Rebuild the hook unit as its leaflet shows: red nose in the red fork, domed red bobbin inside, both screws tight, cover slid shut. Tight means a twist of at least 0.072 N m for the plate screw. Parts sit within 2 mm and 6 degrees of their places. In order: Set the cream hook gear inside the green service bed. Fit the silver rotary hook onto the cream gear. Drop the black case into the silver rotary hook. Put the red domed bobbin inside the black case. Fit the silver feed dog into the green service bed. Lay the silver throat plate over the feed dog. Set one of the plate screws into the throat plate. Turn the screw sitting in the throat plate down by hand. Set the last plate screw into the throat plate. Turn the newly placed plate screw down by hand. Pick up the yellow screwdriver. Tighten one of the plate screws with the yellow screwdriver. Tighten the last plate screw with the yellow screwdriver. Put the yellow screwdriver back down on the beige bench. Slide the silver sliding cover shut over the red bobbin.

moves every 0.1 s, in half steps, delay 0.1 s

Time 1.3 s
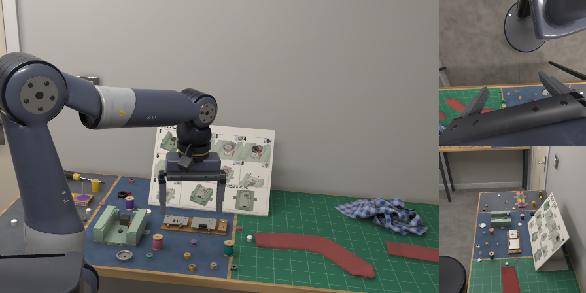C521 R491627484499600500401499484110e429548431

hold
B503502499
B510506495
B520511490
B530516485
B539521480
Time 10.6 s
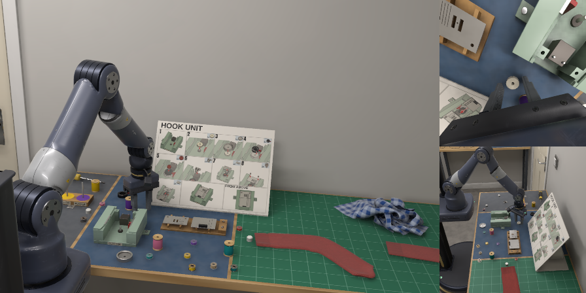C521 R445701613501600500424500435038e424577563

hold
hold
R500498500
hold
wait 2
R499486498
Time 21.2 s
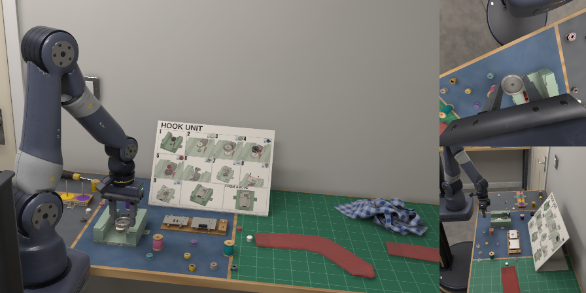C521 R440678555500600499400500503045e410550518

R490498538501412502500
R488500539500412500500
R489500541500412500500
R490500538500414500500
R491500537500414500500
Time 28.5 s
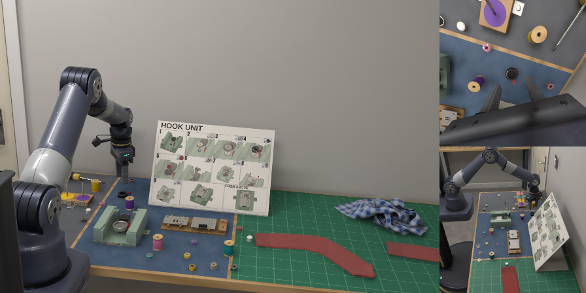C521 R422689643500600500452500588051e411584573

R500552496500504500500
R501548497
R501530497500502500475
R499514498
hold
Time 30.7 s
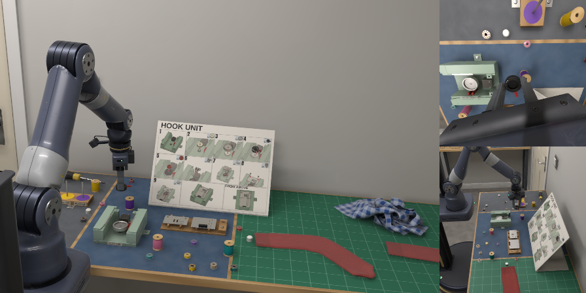C521 R428677605500600501486499599035e412560546

R519502382498530501500
R518506385500528500500
R514522413499522498500
R509540440497514499500
R504542471498506501500
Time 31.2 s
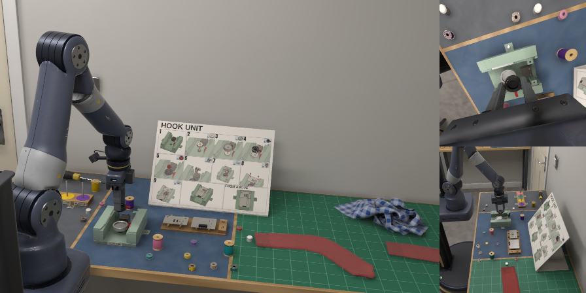C521 R433682579500600500508500600035e413555534

R502534490500502500500
R501518497
hold
hold
hold
hold
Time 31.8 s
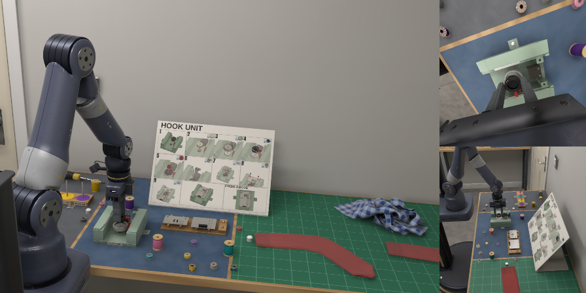C521 R433687578500600500509500600035e415556537

hold
R500500500
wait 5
R500500500
hold
hold
hold
R502502499
R503506501
R503512501
R502514499
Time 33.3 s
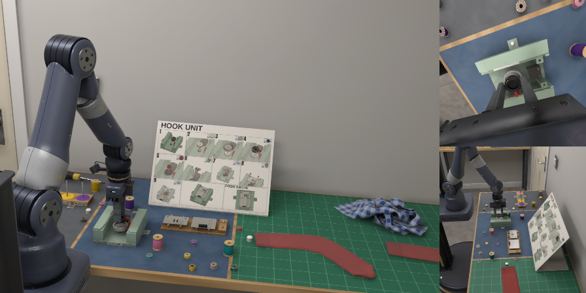C521 R433688578500600500509500600035e415557539

R499516498
R499516498
R500514500
R500512500
R500508500
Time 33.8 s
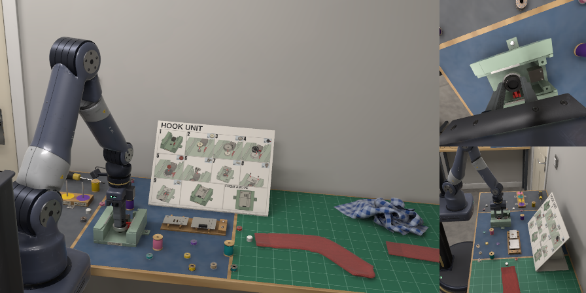C521 R433692578500600500509500600035e417559542

hold
hold
R499504498500498500510
R499504498500498500507
hold
hold
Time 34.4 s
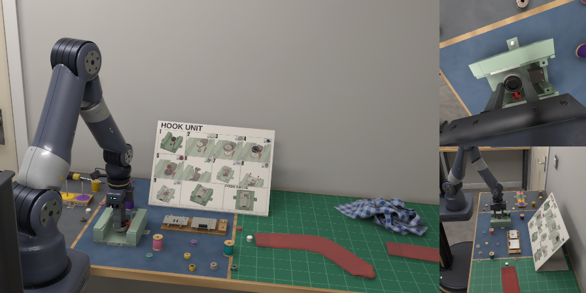C521 R433693578500600500509500600042e417560542

R502492499
R502480499
R504460500
R509440500
R533436504500502500492
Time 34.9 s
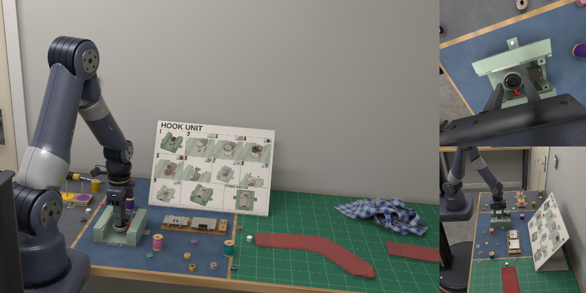C521 R434687578500600500508500600042e414556536

R570448511
R599468516
R612486519
R614498520
R614502520
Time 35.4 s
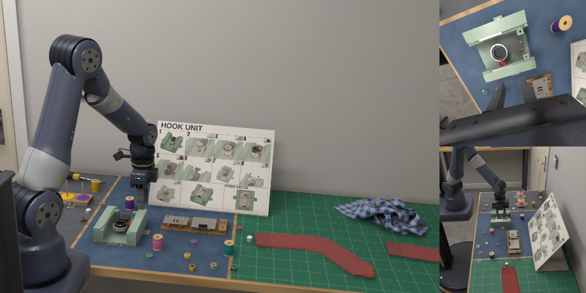C521 R453677582499600500509500600034e421557534

R616502519499498498500
R616500519
R616500519
R614500520
R614500520
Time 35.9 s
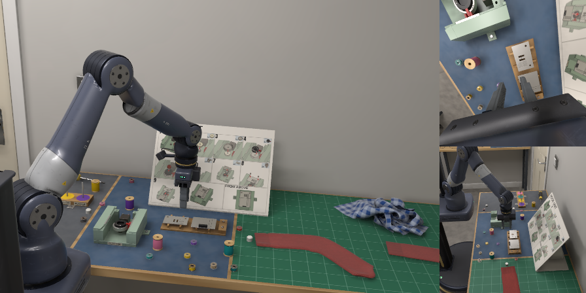C521 R488678589499600500508500600034e442570542

R612500519
R614500520
R613500518
R596512516
R568532512
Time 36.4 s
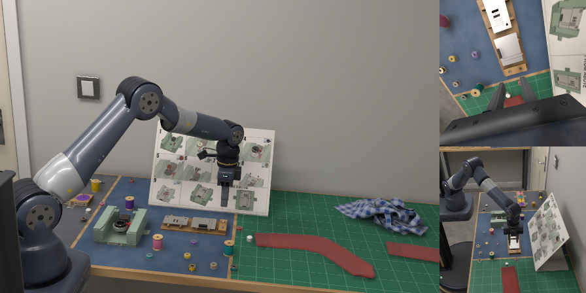C521 R519678595499600500508500600034e459588547

R539542508
R515536504
R503522501
hold
hold
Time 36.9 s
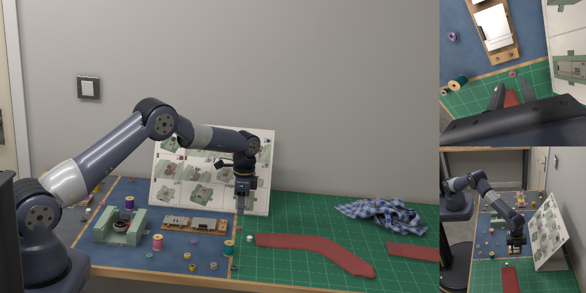C521 R526687596500600500508500600034e464597549

hold
hold
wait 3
R496498497
hold
hold
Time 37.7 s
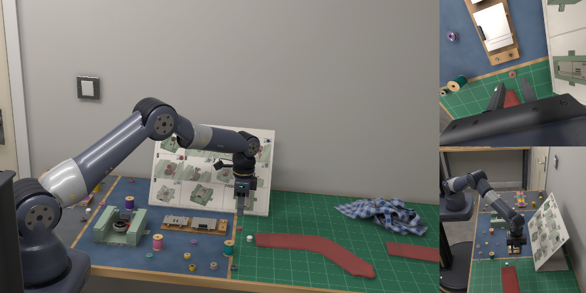C521 R526687596500600500508500600034e463596549

hold
R499512498
R499530498
R498546496
R498554496
R499546498
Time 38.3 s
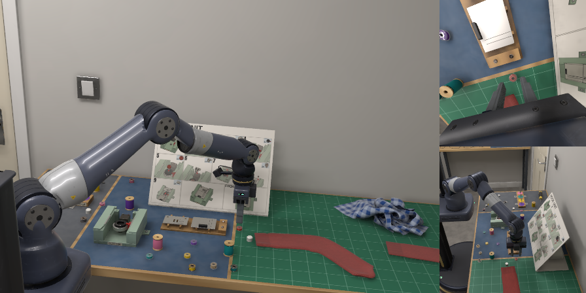C521 R526696596500600500508500600034e465600550

R499530498500500500477
R497512499
hold
hold
R499498498
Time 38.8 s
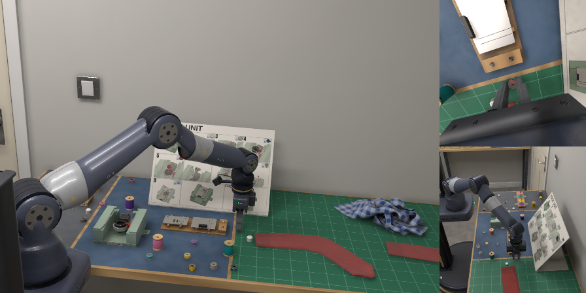C521 R526700596500600500508500600019e466603551

hold
hold
hold
R500484500
R500466500
R497444499
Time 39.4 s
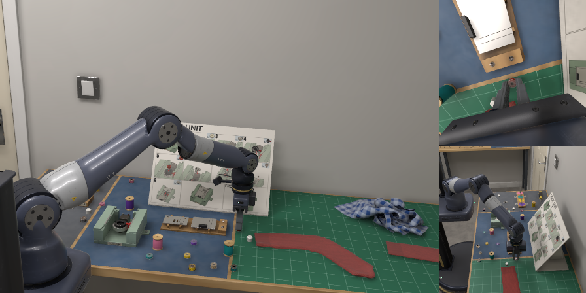C521 R526698596500600500508500600011e465601550

R497444499
R497466499
hold
hold
R499492498
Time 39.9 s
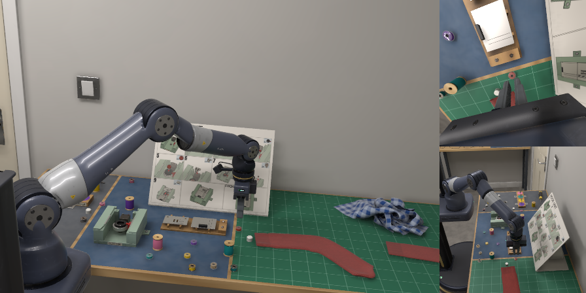C521 R526690596500600500508500600011e464597549

R499486498500500500523
R499486498
R498488496
hold
R499496498
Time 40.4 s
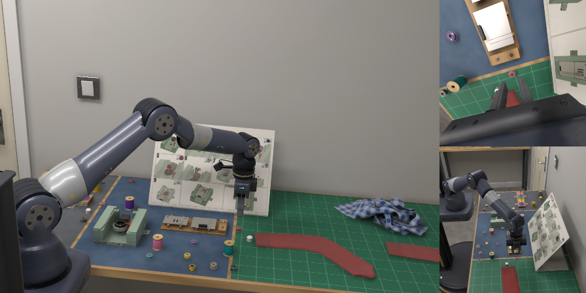C521 R526687596500600500508500600034e463596549

hold
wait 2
R497512499
R497530499
R497546499
R496554497
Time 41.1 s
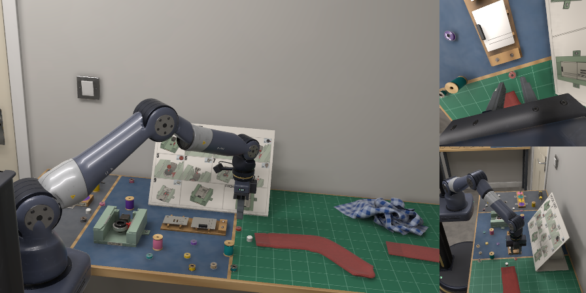C521 R526692596500600500508500600034e465599550

R499546498
R499530498499500498477
R499512498
hold
hold
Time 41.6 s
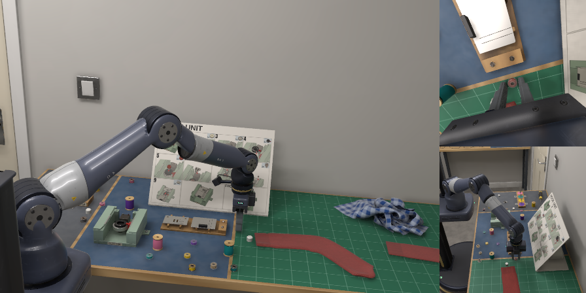C521 R526701595500600499508501600020e466602551

hold
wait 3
R497484499
R497466499
R497442499
R495424498
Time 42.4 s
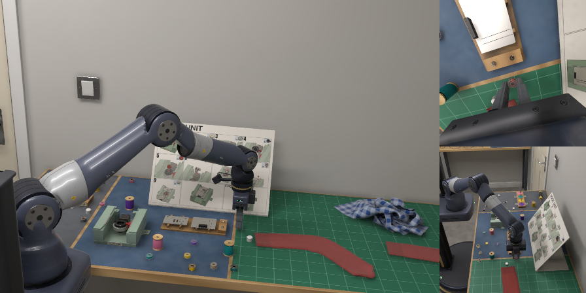C521 R526696595500600499508501600019e464599550

R471412494
R441414489
R410444484
R388478481
R377494480
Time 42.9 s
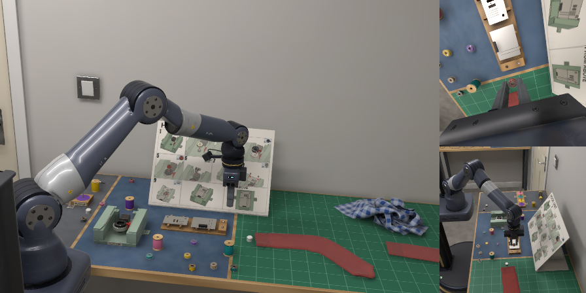C521 R511678593501600500508500600019e451578545

R377498480
R379500479501500502500
R379500479
R379498479
R376498478
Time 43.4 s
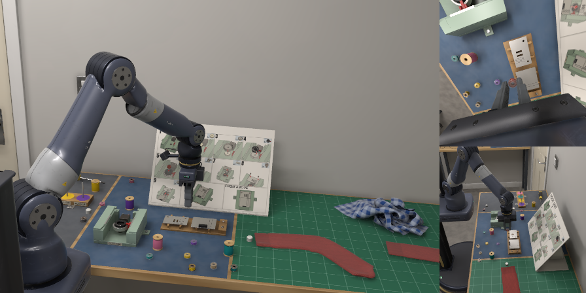C521 R478677587501600500508500600019e432563539

R379500479
R379500479
R379500479
R384502481
R408518485
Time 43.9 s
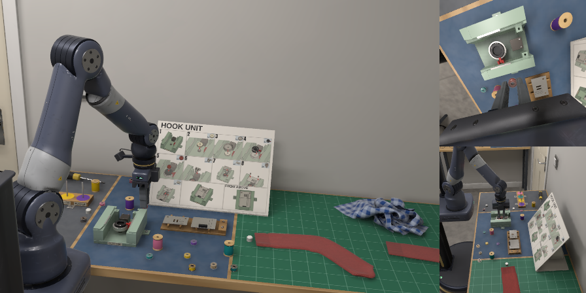C521 R445678580501600500508500600019e415555532

R434536488
R466540494
R488532499
R497518499
R500506500
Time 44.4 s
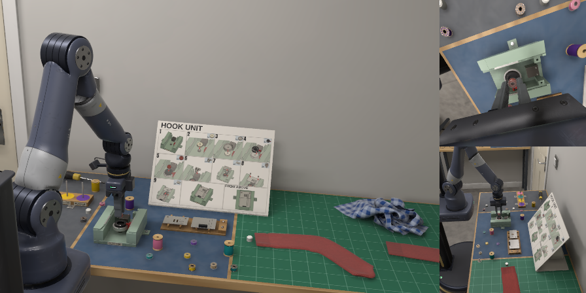C521 R433686578500600499509501600019e414556537

hold
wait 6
R502500499
hold
R502500499
hold
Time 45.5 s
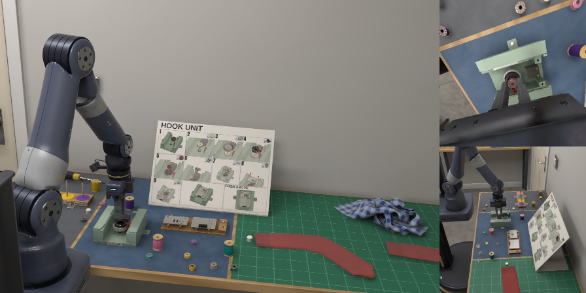C521 R433686578500600499508501600019e414556537

hold
R503502496
R503506496
R503514496
R501520497
R500520500
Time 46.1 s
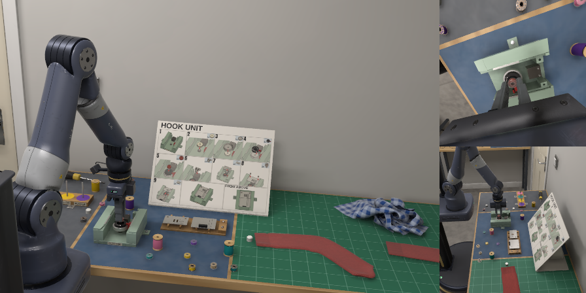C521 R434689578500600499508501600019e416558539

R500518500
R500510500
hold
hold
R499502498500500500510
R499502498500500500507
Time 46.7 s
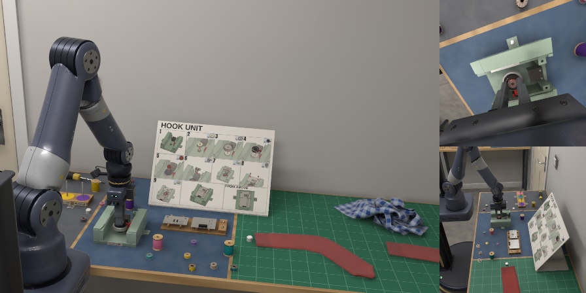C521 R434691578500600499509501600019e417559541

hold
hold
R502492499
R502478499
R494456501502500499516
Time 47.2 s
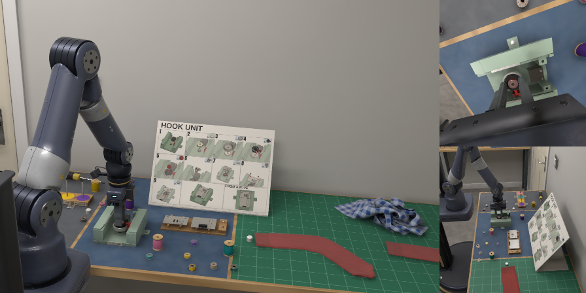C521 R434691578500600499508501600026e416558539

R480436505502498499500
R452438515500486500500
R416460528499468503500
R390482535499458503500
R382494537500458500500
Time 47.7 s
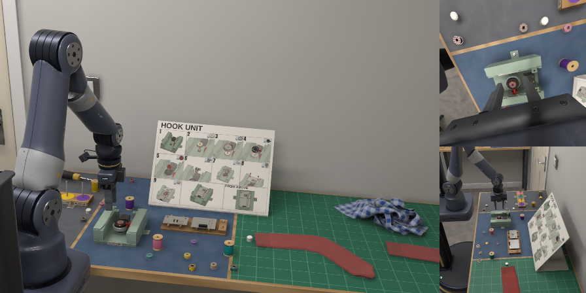C521 R420678582500600500492500600042e405553531

R382498537500460500500
R381500538501458502500
R382502537501458502500
R381504538499458503500
R398518532499464503500
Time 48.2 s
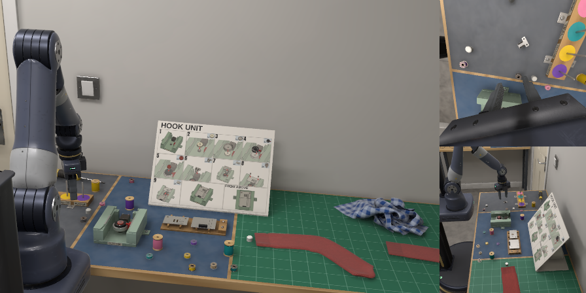C521 R388677592501600500455500589042e393555538

R427540524501474502500
R456550515501484502500
R481544507
R496528502
R502512499501500502500
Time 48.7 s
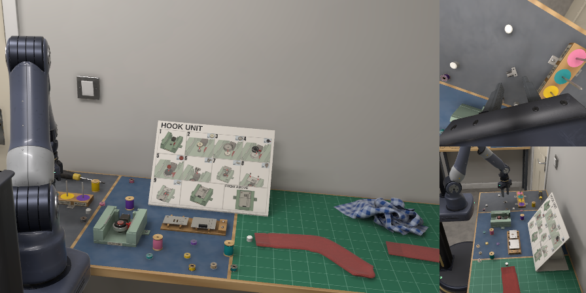C521 R374687596501600500440501580042e387561548

hold
hold
hold
hold
R501508497
R502520495500498500500
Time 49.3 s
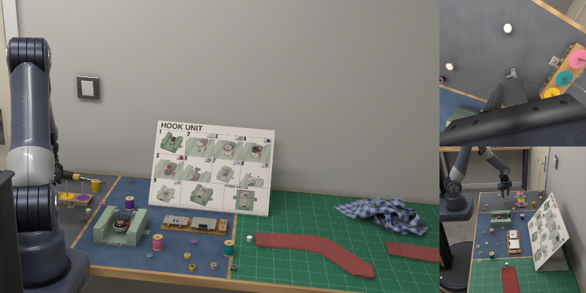C521 R374688596500600500440500580042e387561548

R503534492
R503544492500496500500
R502544495
R501540497
R502530499
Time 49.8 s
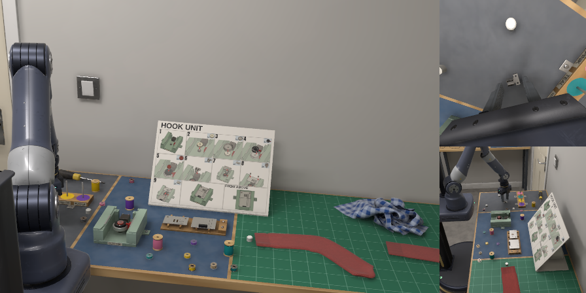C521 R374699595500600500439500579042e385567556

R502520499500500500477
hold
hold
hold
hold
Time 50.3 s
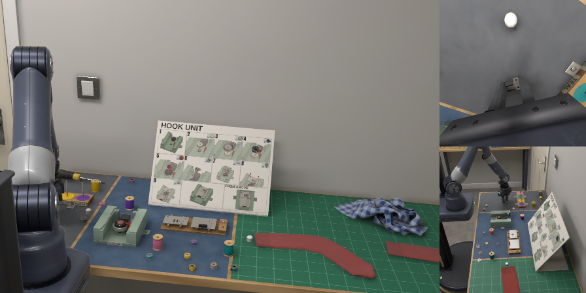C521 R374702595500600500439500579028e384568558

hold
R502486499
R502468499
R502444499
R505424497500502500500
R522408496500506500500
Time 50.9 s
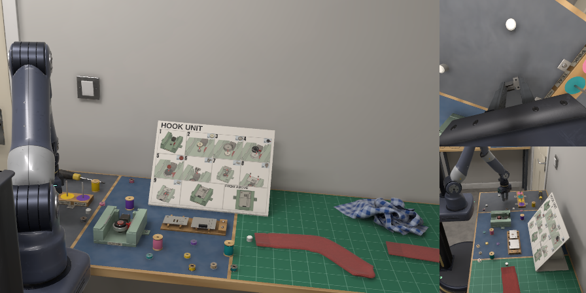C521 R374691595500600500439500579028e386562549

R547408495500514500500
R581438492498528501500
R608474490498540501500
R621494488500544500500
R625498486499544498500
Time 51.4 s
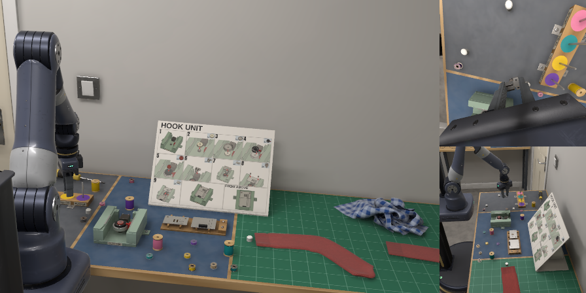C521 R397677594499600500463500593028e398555538

R625502486499542498500
R625504488499542498500
R616508488501542497500
R606518489499542498500
R576536492499528498500
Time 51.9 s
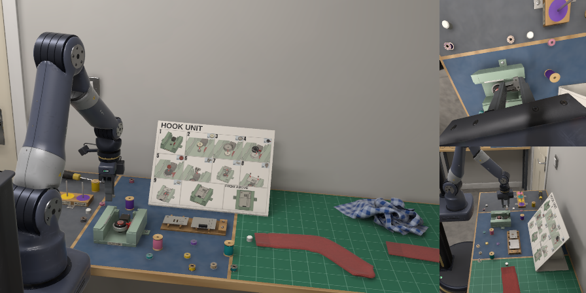C521 R425678591499600500498500600028e409556538

R548552494499514498500
R523550498
R508538498
R500518500
R499504498
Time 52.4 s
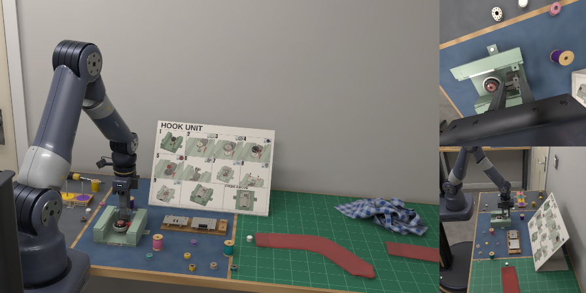C521 R435689591499600499508501600028e417561546

hold
hold
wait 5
R498502501
R499504503
R499510503
